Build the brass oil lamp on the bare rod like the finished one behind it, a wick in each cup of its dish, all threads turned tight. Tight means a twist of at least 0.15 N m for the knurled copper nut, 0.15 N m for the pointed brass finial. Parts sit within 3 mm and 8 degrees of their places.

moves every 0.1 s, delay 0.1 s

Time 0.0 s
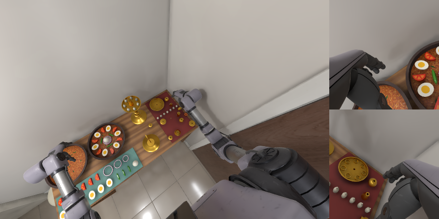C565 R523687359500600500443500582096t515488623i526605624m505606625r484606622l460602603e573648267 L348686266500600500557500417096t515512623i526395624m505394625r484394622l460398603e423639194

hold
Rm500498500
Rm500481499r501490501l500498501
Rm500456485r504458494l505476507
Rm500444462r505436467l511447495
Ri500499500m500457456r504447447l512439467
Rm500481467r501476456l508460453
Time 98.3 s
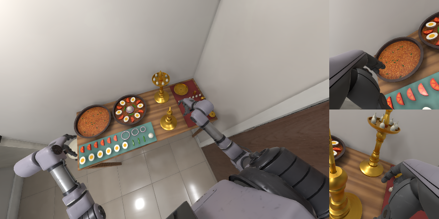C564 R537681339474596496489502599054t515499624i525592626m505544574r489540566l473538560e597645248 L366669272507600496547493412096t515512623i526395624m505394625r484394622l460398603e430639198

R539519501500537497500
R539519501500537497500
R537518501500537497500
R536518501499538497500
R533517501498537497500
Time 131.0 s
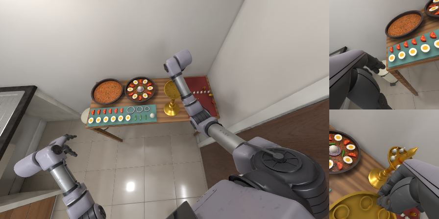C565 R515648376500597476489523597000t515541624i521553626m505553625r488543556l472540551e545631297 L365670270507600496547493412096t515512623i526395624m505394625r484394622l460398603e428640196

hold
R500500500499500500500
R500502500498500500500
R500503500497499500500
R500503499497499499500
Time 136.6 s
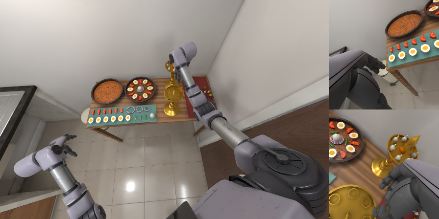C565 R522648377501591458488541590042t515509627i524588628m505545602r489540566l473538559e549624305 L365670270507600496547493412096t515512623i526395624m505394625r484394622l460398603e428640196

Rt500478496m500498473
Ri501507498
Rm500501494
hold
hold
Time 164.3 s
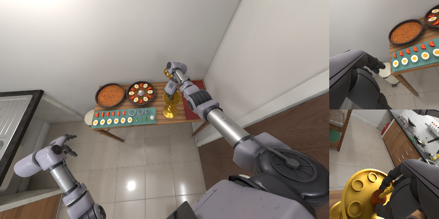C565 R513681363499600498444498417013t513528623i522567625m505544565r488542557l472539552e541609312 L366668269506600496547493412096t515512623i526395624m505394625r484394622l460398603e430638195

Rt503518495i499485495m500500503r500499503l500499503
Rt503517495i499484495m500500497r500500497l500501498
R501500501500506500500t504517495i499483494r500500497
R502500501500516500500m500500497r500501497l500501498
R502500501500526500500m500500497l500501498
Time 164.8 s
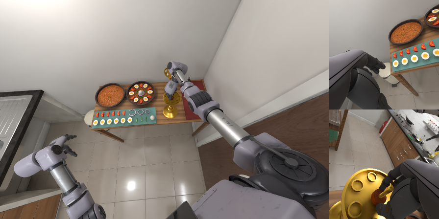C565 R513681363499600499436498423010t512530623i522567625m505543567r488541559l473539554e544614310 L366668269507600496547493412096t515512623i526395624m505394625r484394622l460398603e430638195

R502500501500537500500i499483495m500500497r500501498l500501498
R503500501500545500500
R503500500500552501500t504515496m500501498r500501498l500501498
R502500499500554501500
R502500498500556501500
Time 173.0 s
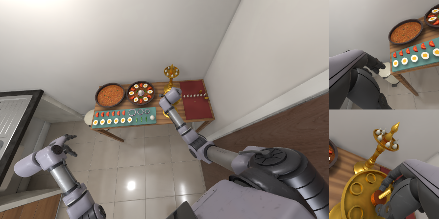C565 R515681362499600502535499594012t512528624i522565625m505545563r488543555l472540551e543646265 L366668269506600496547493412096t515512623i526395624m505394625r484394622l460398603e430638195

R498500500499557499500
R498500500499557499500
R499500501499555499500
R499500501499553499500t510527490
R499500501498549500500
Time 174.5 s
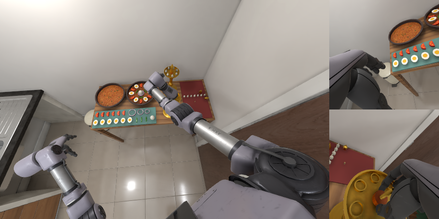C565 R514682361502600501596498471012t512528624i522566625m505545563r488543555l472540551e521618295 L366668269507600496547493412096t515512623i526395624m505394625r484394622l460398603e430638195

R502500500499455500500
R502501498499445499500t501500500i500500499
R503501498499441499500t500499500i500502500
R503500500499442499500
R503500500500441499500i500501500
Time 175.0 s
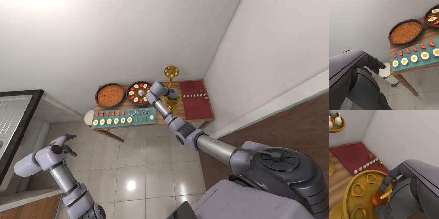C565 R514681361501600501589499546016t512525624i522568625m505545563r488543555l472540551e530636277 L366668269507600496547493412096t515512623i526395624m505394625r484394622l460398603e430638195

R502501501500440500500i500499500
R502501501500441500500t500501499i500498500
R501500502500440500500t501499500m500499503r500499503l500499502
R500500501500440500500
R499500502500441501500r500499502
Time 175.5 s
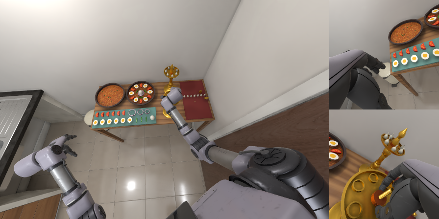C565 R515682362500600502500498600016t512525624i522568625m505545563r488542556l472540551e550647265 L366668269507600496547493412096t515512623i526395624m505394625r484394622l460398603e430638195

R499500501500441501500
R499500501500441501500
R499500501499442501500
R499500501499440500500
R499499501499440501500
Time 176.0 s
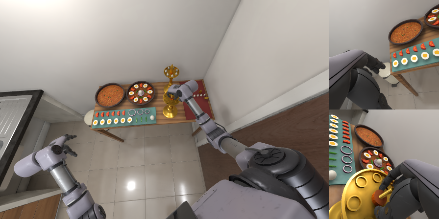C565 R515682363499600501412499547017t513524624i522568625m505544566r488542558l473539553e570642280 L366668269507600496547493412096t515512623i526395624m505394625r484394622l460398603e430638195

R498499500499441501500
R498499500499441501500
R498499499499451501500i500497499
R499499498499463500500
R500499498499471499500
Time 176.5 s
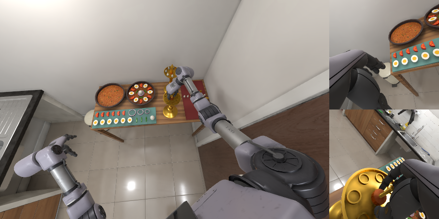C565 R514682363498600500415498448017t513524624i522569625m505544566r488542558l473539553e555626303 L366668269506600496547494412096t515512623i526395624m505394625r484394622l460398603e430638195

R500499499499473499500i500497499
R499499499499477500500
R500499499500488500500
hold
Ri500497500
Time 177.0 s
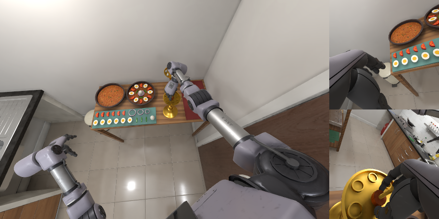C565 R514682362498600498444498417017t513524624i522568625m505544566r488542558l473539553e541610312 L366668269506600496547493412096t515512623i526395624m505394625r484394622l460398603e430638195

hold
Rt502503501i500503501m500500509r500498508l500498507
Rt502504500
Rt501505500r500499507
Rt500506500
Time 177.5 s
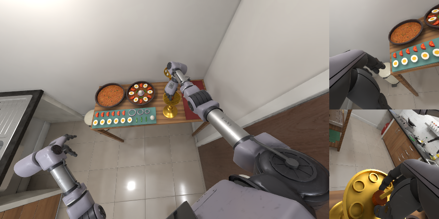C565 R514681362499600498444498417016t514526625i522569626m505543572r489540564l473537558e541610312 L366668269507600496547493412096t515512623i526395624m505394625r484394622l460398603e430638195

Rt501509498i499491498m500500499r500501500l500501500
Rt502519494i498481494m500500497r500500497l500500498
Rt504528489i498473489
Rt503521493i499481494m500500497r500500497l500500497
R499500501500505500500t503516495i499486496m500500497r500500497
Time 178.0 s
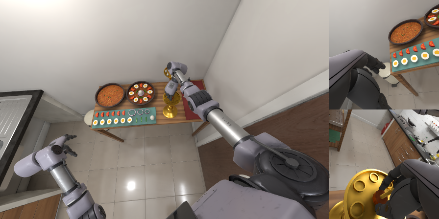C565 R514682362499600498444498417011t513529624i522566625m505544571r489540563l473537557e541610312 L366668269507600496547493412096t515512623i526395624m505394625r484394622l460398603e430638195

R499500501500515500500t504518494i499484495m500500497r500500497l500500498
R500500501500526500500t504521493i498480493m500500497r500500497l500500498
R500500501500537500500t504524492i498477492m500500497r500501497l500500498
R501500501500545501500t504526490i498475490m500500497l500500498
R501500501501550501500m500500497r500501498l500501498
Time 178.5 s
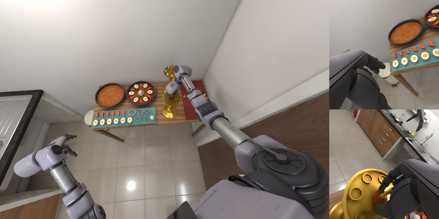C565 R514682363499600499409499458011t514529624i522567625m505544567r488541558l473538554e558628300 L366668269507600496547493412096t515512623i526395624m505394625r484394622l460398603e430638195

R501500501501555501500m500500497r500501498l500501498
R501500501500556501500l500501498
R501500501500557501500
R501500501501555500500t506526490m500501499r500501499l500501499
R501500501501557500500
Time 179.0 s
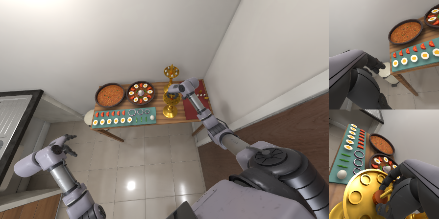C565 R515682362498600500417499556011t513529624i522566625m505544564r488542556l473539552e570643278 L366668269507600496547493412096t515512623i526395624m505394625r484394622l460398603e430638195

R501500501501558499500
R501500500501556499500
R501500500501557499500
R501500500500556498500
R500500500500557498500
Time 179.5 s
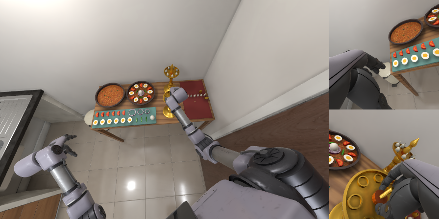C565 R515682362498600502498498600011t514529624i522566625m505545563r488543556l472539551e554648265 L366668269506600496547493412096t515512623i526395624m505394625r484394622l460398603e430638195

R500500500500557498500
R500500500500557498500
R500500500499556498500
R500500500499556499500
R500500500499556499500
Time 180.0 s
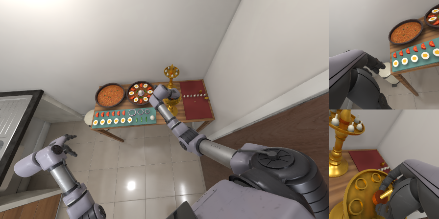C565 R514682361500600502591499541011t512529624i522566625m505545563r488543556l472539551e529636278 L366668269506600496547494412096t515512623i526395624m505394625r484394622l460398603e430638195

R500500500499553499500
R500500500498549499500
R501499499498540499500
R502499499498521499500
Rt508526490l500501499
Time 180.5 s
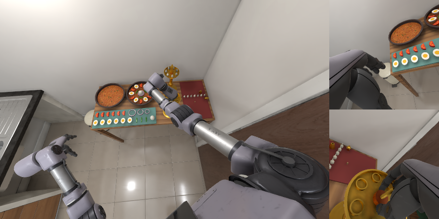C565 R514682361502600501595498469011t512529624i522566625m505545563r488543556l472539551e521617296 L366668269506600496547494412096t515512623i526395624m505394625r484394622l460398603e430638195

hold
hold
R501499499499494500500t504515496i499486496
R501499499499486500500t500502500i500499500l500499501
R502500499499469500500t499500500i500501500
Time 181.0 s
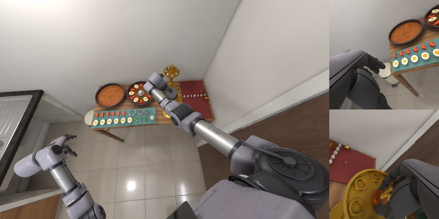C565 R514682361502600500597498476013t514528624i522567625m505545563r488543556l472540550e521618295 L366668269507600496547493412096t515512623i526395624m505394625r484394622l460398603e430638195

R502500500500453500500t498500500
R502501499500446500500t499500499i500501499
R503501499500443499500t499500499i500501500
R503500500501442499500
R502500501500441500500
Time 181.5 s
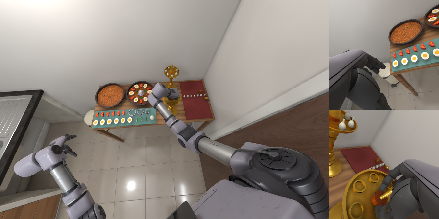C565 R515682361501600501573498568016t512526624i522569625m505545563r488543556l472539551e534641271 L366668269507600496547493412096t515512623i526395624m505394625r484394622l460398603e430638195

R502500502500442500500i500499500
R501500502501441500500i500498500
R501501502501441501500i500497500
R500500502500442501500
R499500502500442501500
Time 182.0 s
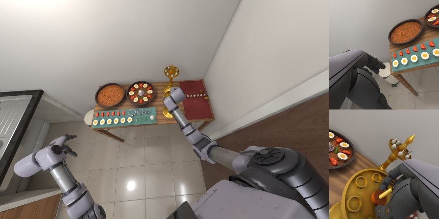C565 R515682362500600502485498599015t512526623i522567625m505545563r488543556l472539551e551648264 L366668269507600496547493412096t515512623i526395624m505394625r484394622l460398603e430638195

R498500502500441501500
R498500501499441501500i500498499
R499500501499442501500i500497499
R499500501499441501500
R499500501499441501500
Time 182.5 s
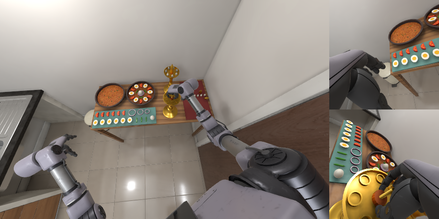C565 R515682363500600501405499532015t512526623i522567625m505545563r488543556l472539551e570642280 L366668269507600496547493412096t515512623i526395624m505394625r484394622l460398603e430638195

R498500500499442501500
R499500499498443501500
R499499499498453501500i499496499
R500499499499466500500
R500500499499474499500
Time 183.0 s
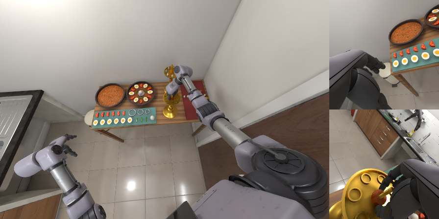C565 R513682363498600499419498441015t512526623i522567625m505545563r488543556l472539551e554625303 L366668269506600496547494412096t515512623i526395624m505394625r484394622l460398603e430638195

R500500500500474499500
R500499499500479500500i500495499
R500499499500488500500
hold
hold
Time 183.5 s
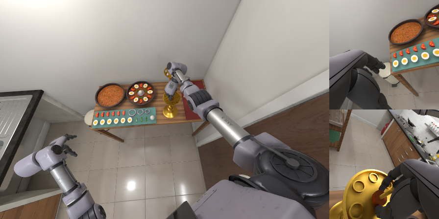C565 R513682362498600498444498417015t512526623i522566625m505545563r488543556l472539551e540608312 L366668269506600496547493412096t515512623i526395624m505394625r484394622l460398603e430638195

hold
Rt504508499i500492498m500499510r500497509l501498507
Rt505520495i499482494m500499508r500498507l500499505
Rt506531489i498472488m500500503r500499503l500500502
Rt504529489i498472488m500500497r500500497l500500498
R501500500500505500500t505529489i498471487r500500497l500500498
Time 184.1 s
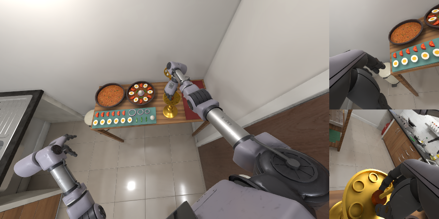C565 R513682362499600498444498417011t513528623i522566625m505544570r489541562l473538556e540608312 L366668269507600496547493412096t515512623i526395624m505394625r484394622l460398603e430638195

R500500501500515500500m500500497r500501497l500501498
R500500501500524500500m500500497l500501498
R501500502500534500500m500500497r500501498l500501498
R501500501500544500500
R502500501501551501500m500501498r500501498l500501498
